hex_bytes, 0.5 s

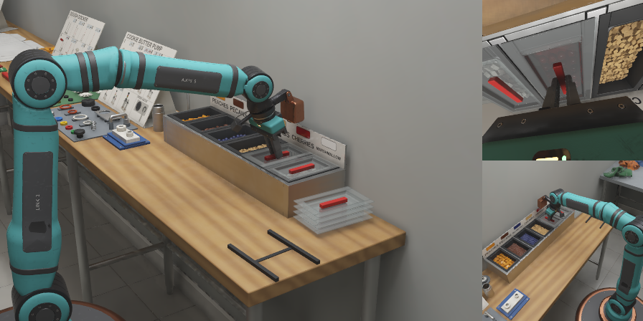R 95 677 1702, 28 94 18, -55 0 83, 13. Camera 782, 0 38 92, 100 1 0

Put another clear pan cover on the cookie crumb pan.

7E57FB7C27F68047E6C35
